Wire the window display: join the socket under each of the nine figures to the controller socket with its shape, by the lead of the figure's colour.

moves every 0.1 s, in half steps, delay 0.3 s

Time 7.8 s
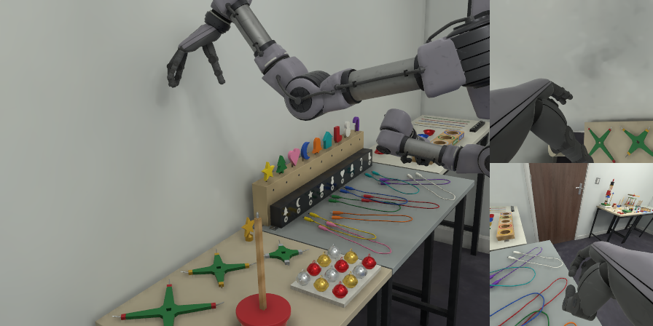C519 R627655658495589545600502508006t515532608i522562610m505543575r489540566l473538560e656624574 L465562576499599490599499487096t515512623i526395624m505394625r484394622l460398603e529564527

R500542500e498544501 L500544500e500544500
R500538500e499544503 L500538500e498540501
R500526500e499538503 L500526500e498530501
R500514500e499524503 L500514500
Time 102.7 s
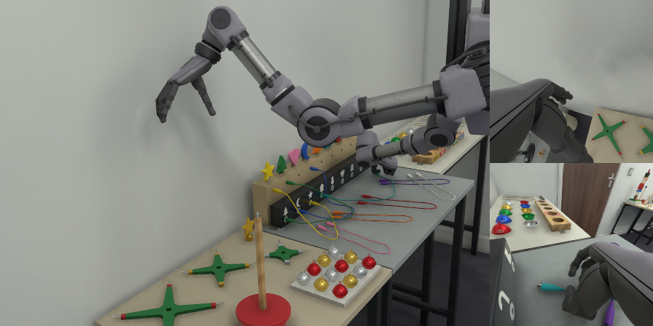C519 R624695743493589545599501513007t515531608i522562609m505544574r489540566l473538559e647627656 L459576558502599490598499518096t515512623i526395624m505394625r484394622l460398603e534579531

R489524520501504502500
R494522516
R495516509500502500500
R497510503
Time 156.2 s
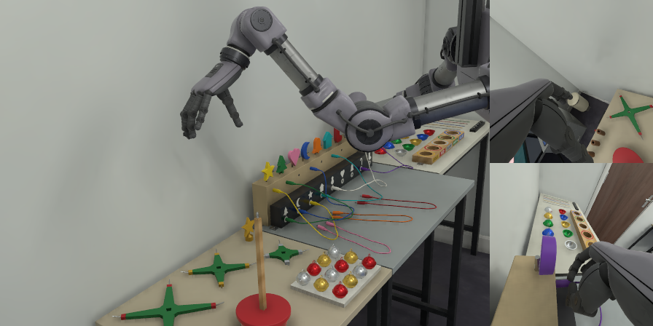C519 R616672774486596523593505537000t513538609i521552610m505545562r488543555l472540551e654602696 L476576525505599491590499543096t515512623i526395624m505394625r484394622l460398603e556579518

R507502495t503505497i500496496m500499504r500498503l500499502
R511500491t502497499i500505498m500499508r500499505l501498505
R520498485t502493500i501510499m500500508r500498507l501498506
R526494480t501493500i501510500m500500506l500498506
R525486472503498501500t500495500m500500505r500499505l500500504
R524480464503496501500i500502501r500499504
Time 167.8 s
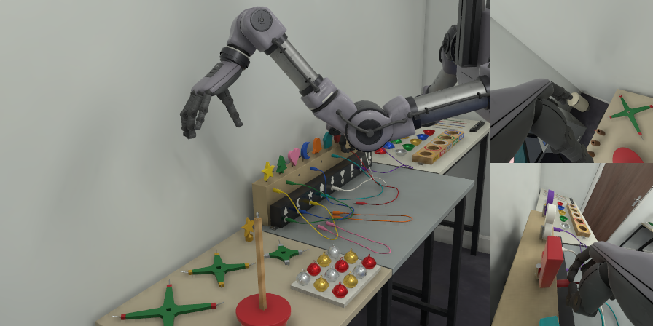C519 R592672744489597520593503537000t514538609i521552610m505544566r488542558l473539553e644618684 L476576525505599491590500543096t515512623i526395624m505394625r484394622l460398603e556579518

R519490477503486503500
R519488473506484504500
R515492457506482504500
R508498442506482504500
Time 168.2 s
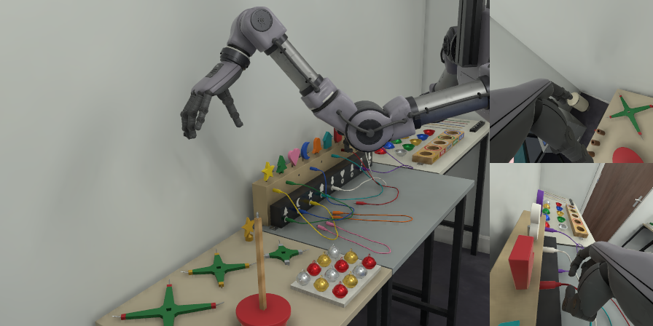C519 R596671740487597521592503539007t516531608i522562609m505544574r489540566l473538558e653615686 L476576525505599491590499543096t515512623i526395624m505394625r484394622l460398603e556579518

R505502433506482504500
R503502429507482506500
R502504426506484504500
R498506418506484504500
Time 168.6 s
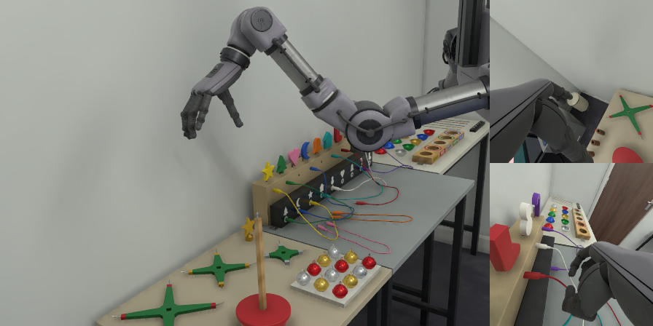C519 R599669731482595524586504551007t516531608i522562610m505544574r489540566l473538559e664612687 L476576525505599491590499543096t515512623i526395624m505394625r484394622l460398603e556579518

R497508410504486505500
R498508406504488505500
R498508401503490503500
R497512393503490503500
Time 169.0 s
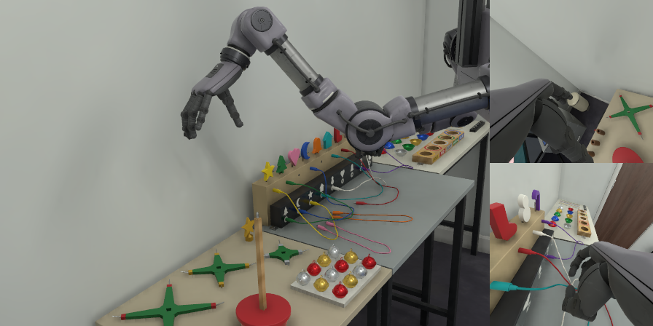C519 R599669716476594526579504561007t516531608i522562610m505544574r489540566l473538559e671620677 L476576525505599491590499543096t515512623i526395624m505394625r484394622l460398603e556579518

R496530396503492501500
R496552408503492501500
R497570436503490503500
R500580463506488504500
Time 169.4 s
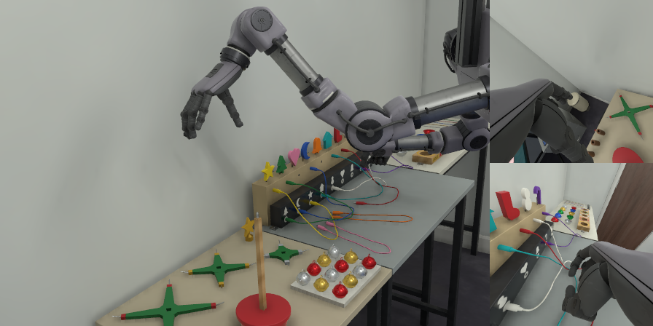C519 R598671696471592526574504567007t516531608i522562610m505544574r489540566l473538559e673633653 L476576525505599491590499543096t515512623i526395624m505394625r484394622l460398603e556579518

R501574482506488504500
R502564488504488505500
R501544493503488503500
R501530497503490503500
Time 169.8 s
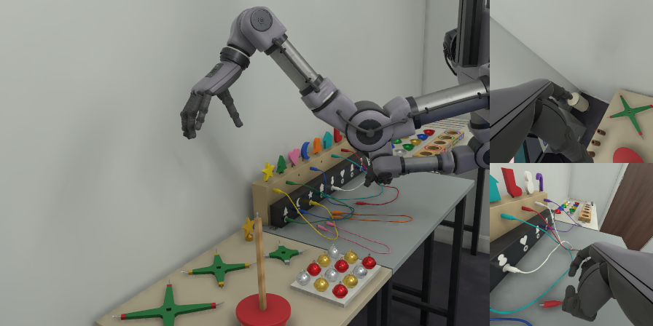C519 R598684681469591527569503572007t516531608i522562610m505544574r489540566l473538559e674638630 L476576525505599491590499543096t515512623i526395624m505394625r484394622l460398603e556579518

R499520498503492503500
R500512500
hold
hold
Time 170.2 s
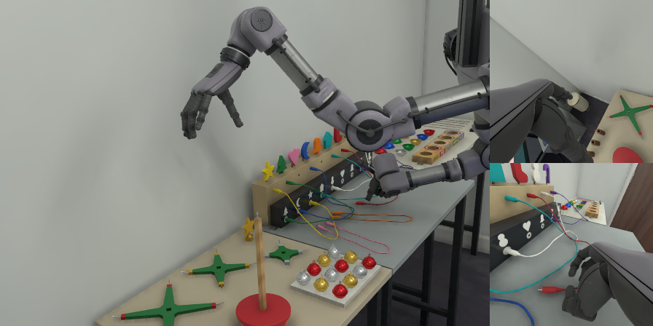C519 R598694679464590527563502578007t516531608i522562610m505544574r489540566l473538559e676637626 L476576525505599491590499543096t515512623i526395624m505394625r484394622l460398603e556579518

R490510506
R480520510
R477526512
R483522507
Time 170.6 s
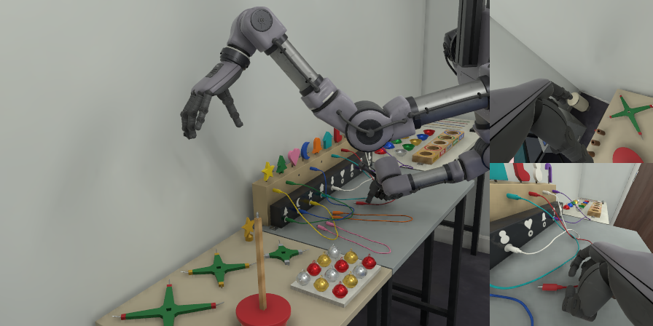C519 R598695679463589527561502579007t516531608i522562610m505544574r489540566l473538559e677637626 L476576525505599491590499543096t515512623i526395624m505394625r484394622l460398603e556579518

R490518502
R496510500
R498506501
Rt500500501
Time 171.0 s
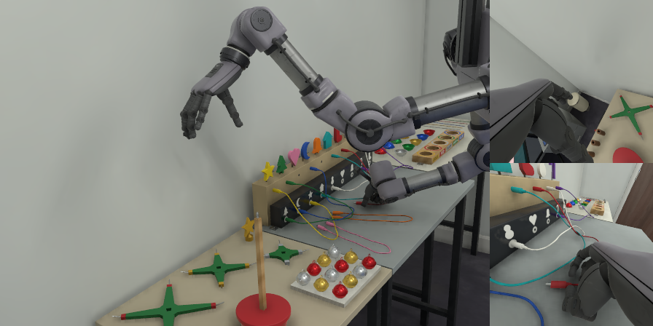C519 R594700681463589527561502579007t516531608i522562610m505544574r489540566l473538559e672639627 L476576525505599491590500543096t515512623i526395624m505394625r484394622l460398603e556579518

hold
R500502500499500498500
hold
hold
R500504500t500501501i500498500
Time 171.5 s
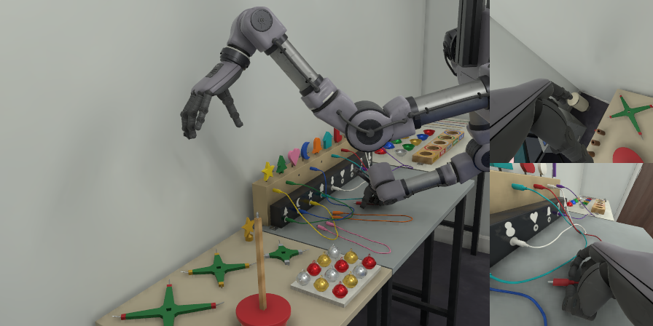C519 R593701681463589527561502579006t516532608i522562610m505544574r489540566l473538559e671639628 L476576525505599491590499543096t515512623i526395624m505394625r484394622l460398603e556579518

R501506502t500504501i500495500
R501508502
Ri499495500
R503508501t499502501i499495500
Ri500495500
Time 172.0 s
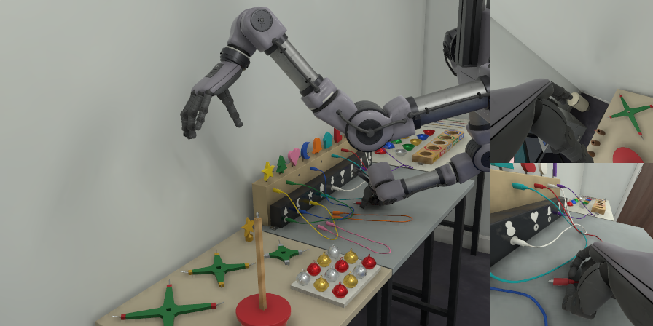C519 R593701681463589526561502579003t516534608i522559610m505544574r489540566l473538559e671639628 L476576525505599491590500543096t515512623i526395624m505394625r484394622l460398603e556579518

Rt499499500i500499499
Rt500502499i500497497m500500498r500500498l500500499
Rt500505498i500495496m500500497r500500497l500500497
R502500499t500509497i499492495m500500497
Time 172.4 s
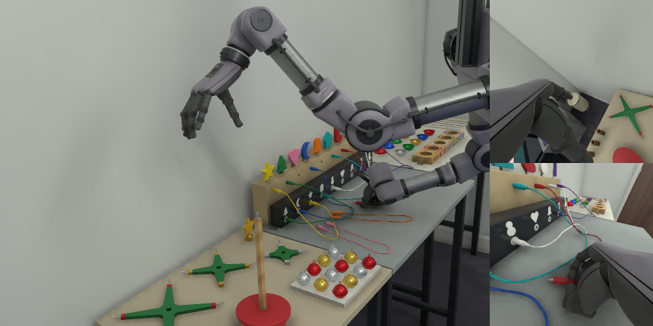C519 R593701681463589526561502579000t516535608i522555610m505544574r489540566l473538559e671639628 L476576525505599491590499543096t515512623i526395624m505394625r484394622l460398603e556579518

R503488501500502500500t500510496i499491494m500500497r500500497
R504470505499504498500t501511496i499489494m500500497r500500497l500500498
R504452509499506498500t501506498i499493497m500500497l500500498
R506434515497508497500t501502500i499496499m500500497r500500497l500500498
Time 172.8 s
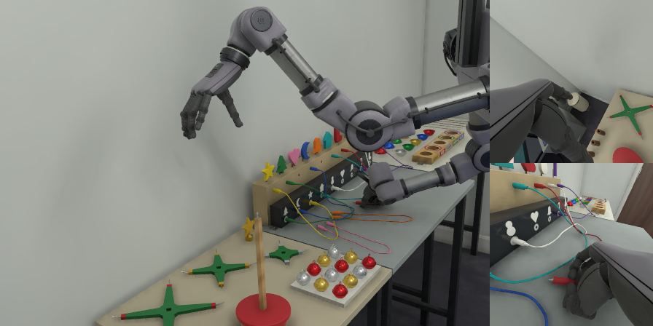C519 R593701681464589526562502579000t516535607i521554609m505544571r489540563l473538557e671639628 L476576525505599491590499543096t515512623i526395624m505394625r484394622l460398603e556579518

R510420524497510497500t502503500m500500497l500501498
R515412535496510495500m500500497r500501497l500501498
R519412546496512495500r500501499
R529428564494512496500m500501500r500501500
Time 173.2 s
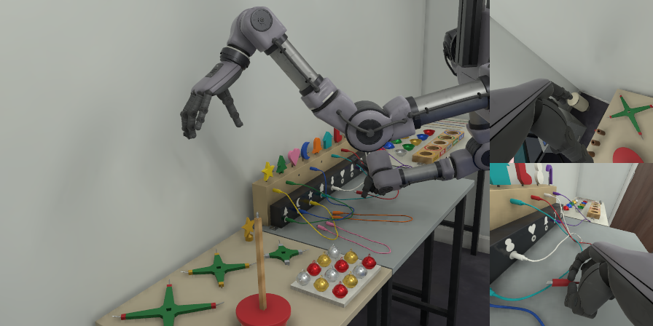C519 R594690684466590526565503576000t514537607i521552609m505544567r489540559l473538555e672639630 L476576525505599491590499543096t515512623i526395624m505394625r484394622l460398603e556579518

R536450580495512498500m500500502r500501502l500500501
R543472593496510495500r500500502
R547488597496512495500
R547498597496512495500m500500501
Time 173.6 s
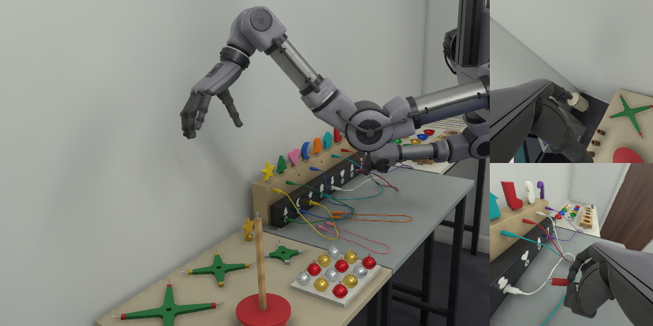C519 R599674694470592525571504570000t515537608i521552609m505544565r488541558l473539553e675635646 L476576525505599491590500543096t515512623i526395624m505394625r484394622l460398603e556579518

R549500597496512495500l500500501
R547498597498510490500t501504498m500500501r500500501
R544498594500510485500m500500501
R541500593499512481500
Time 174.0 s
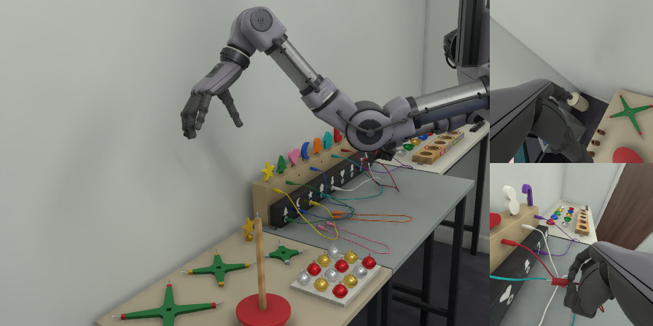C519 R609672714475593525577503564000t515537608i521552609m505544567r488541560l473539554e681616677 L476576525505599491590499543096t515512623i526395624m505394625r484394622l460398603e556579518

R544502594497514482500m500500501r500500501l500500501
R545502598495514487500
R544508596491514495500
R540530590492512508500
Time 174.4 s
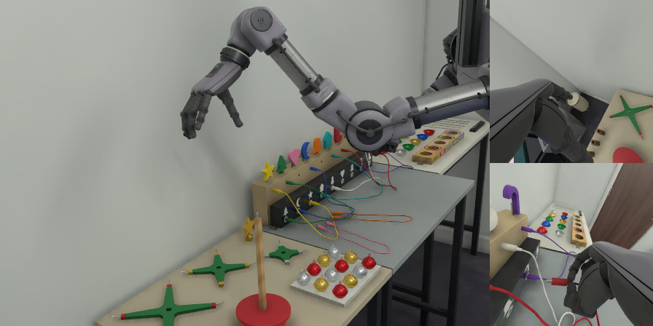C519 R619672734487596526582495558000t515537608i521552609m505544568r488541561l473539555e677592697 L476576525505599491590499543096t515512623i526395624m505394625r484394622l460398603e556579518

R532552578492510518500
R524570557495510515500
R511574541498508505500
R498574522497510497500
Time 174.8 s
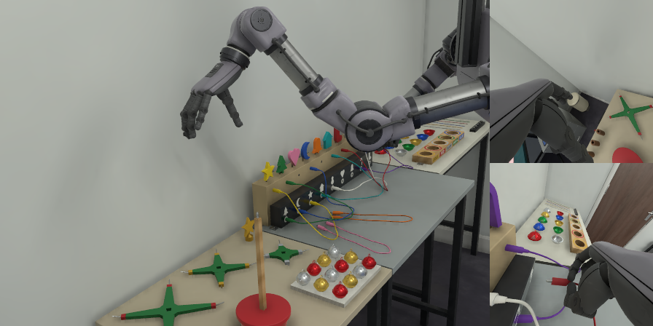C519 R627676754489597522587498550000t515537608i521552609m505544569r489541561l473539556e671581704 L476576525505599491590499543096t515512623i526395624m505394625r484394622l460398603e556579518

R495564515497510497500
R496548510497508497500
R499530507498504496500
R497520503499502498500
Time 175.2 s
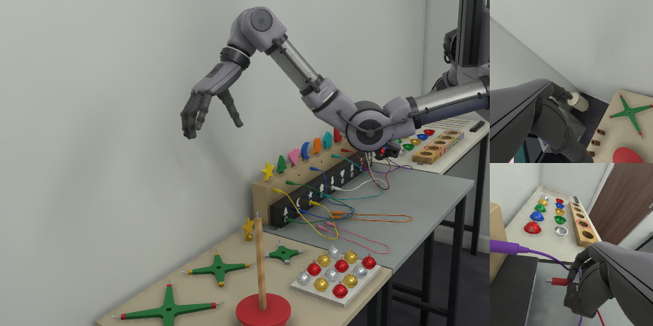C519 R629690762487597520590503543000t515537608i521552609m505544569r489541561l473539556e669603693 L476576525505599491590500543096t515512623i526395624m505394625r484394622l460398603e556579518

R497512499500502500500
R499506498m500500499r500500499l500500499
Rm500500498r500500498l500500498
R498500501
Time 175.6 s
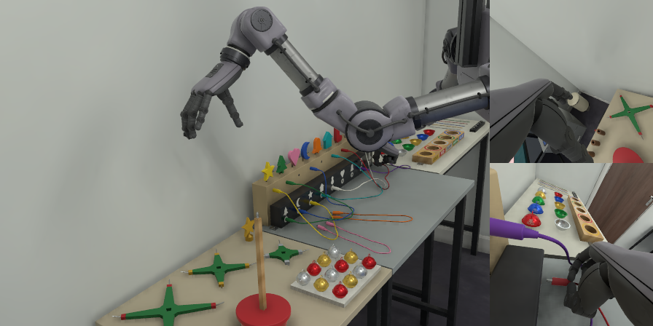C519 R629696763489598518591503540000t515537608i521552609m505544569r489541561l473539556e660613688 L476576525505599491590500543096t515512623i526395624m505394625r484394622l460398603e556579518

Rm500500498r500501498
hold
R498500501503494501500
R497500503504486505500
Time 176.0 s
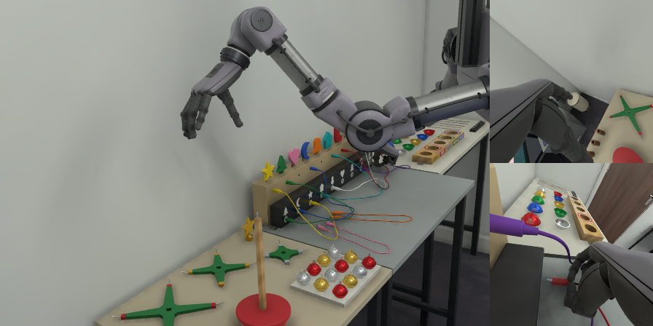C519 R629697763489598519592503540000t515537608i521552609m505544567r488541560l473539554e659614687 L476576525505599491590499543096t515512623i526395624m505394625r484394622l460398603e556579518

R498500505505482507500
R498498505506484508500
R494498507504488505500
R492500508
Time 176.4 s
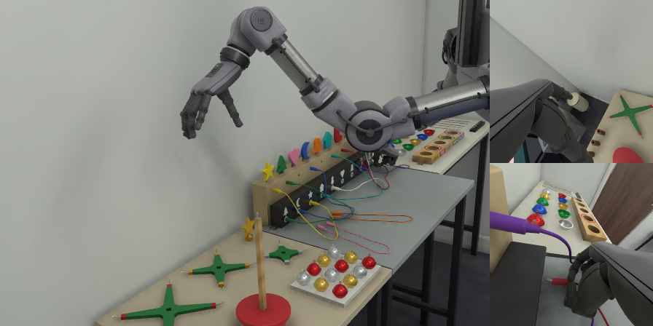C519 R628697764486597520589504545000t515537608i521552609m505544566r488542559l473539554e661613687 L476576525505599491590499543096t515512623i526395624m505394625r484394622l460398603e556579518

R489500509
R488500507
R482498510
R472494516501500502500
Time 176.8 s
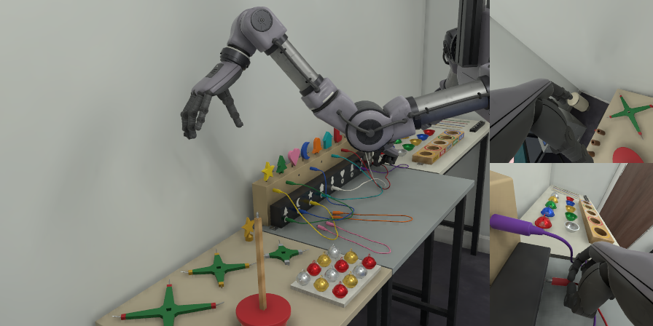C519 R627696765482596521586505552000t515537608i521552609m505544566r488542559l473539554e664612688 L476576525505599491590499543096t515512623i526395624m505394625r484394622l460398603e556579518

R465490519
R459488521t501504499i499495498m500500501r500500501
R459486521t501505498i499493497
R461486521
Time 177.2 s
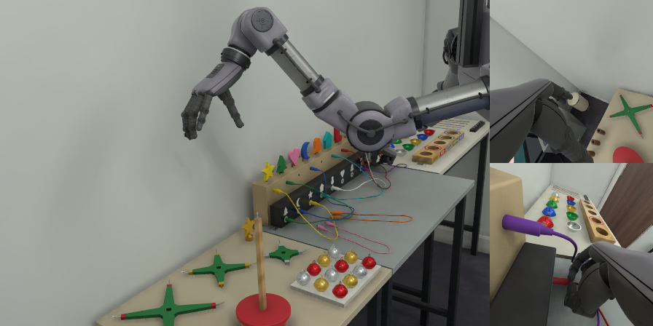C519 R626697766482596520586505551000t515537608i521553609m505544566r488542559l473539554e660613687 L476577525505599491590499543096t515512623i526395624m505394625r484394622l460398603e556579518

Rt501505498i499492497
Rt501506497i499491496m500500499r500500499
R479492513
R495496504t502507496i499490495l500501499
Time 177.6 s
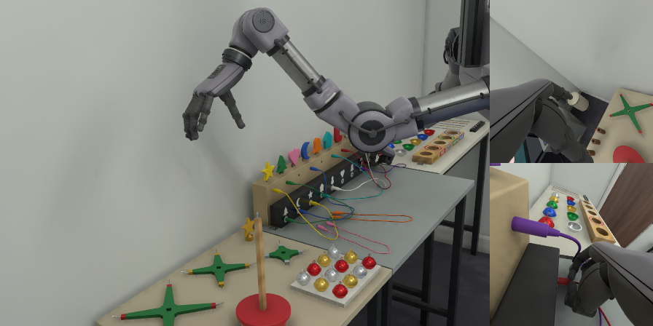C519 R625697767483597520587505550000t515538607i521553609m505544567r488542559l473539554e657614687 L477577524505599490590499543096t515512623i526395624m505394625r484394622l460398603e556579518

R499498503
R498498501t502508496i499489494m500501498r500500499l500501499
Rt502510495i499489494r500500498l500500499
R494498502
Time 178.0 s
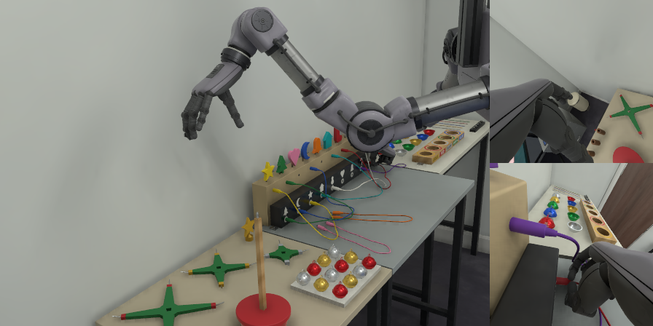C519 R625697767482596521586505551000t515538608i521553609m505544566r488542559l472539553e660614687 L476576525505599491590499543096t515512623i526395624m505394625r484394622l460398603e556579518

Ri499489493m500500499r500501499l500500499
R498498501t502507496i499493495m500499501r500500501l500500501
R501498497t501500499i500502499m500499505r500499505l500499504
R510496492t501494500i501509500m500500506r500497507l500500505
R520494485t501493501i501510501m500500506r500498507l500499505
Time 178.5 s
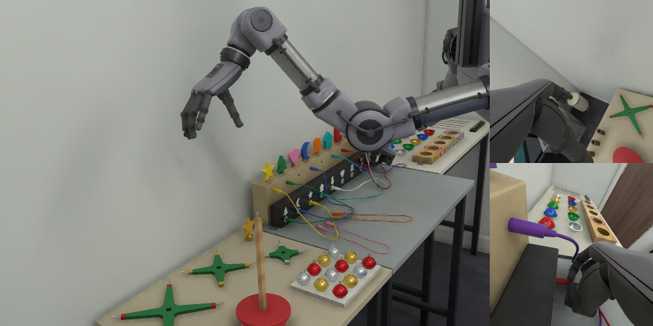C519 R625697767481596521586506551000t515538608i521552609m505545564r488542557l472540552e661613687 L476576525505599491590499543096t515512623i526395624m505394625r484394622l460398603e556579518

R531484476502498499500t500494501i501508501m500500506r500499505l500499504
R534468473503494501500i500503500
R526448474503492501500
R513432479503490501500
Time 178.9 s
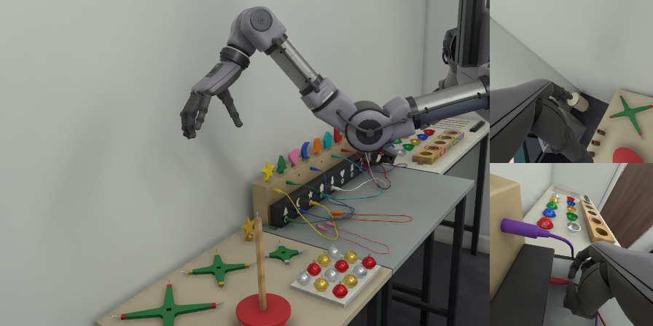C519 R627696765481596521586505551003t516534608i522559609m505544570r489540563l473539557e665611688 L476576525505599491590499543096t515512623i526395624m505394625r484394622l460398603e556579518

R499434477503490497500t500501500
R491448469504494488500
R489462463503496481500
R487466464505498481500
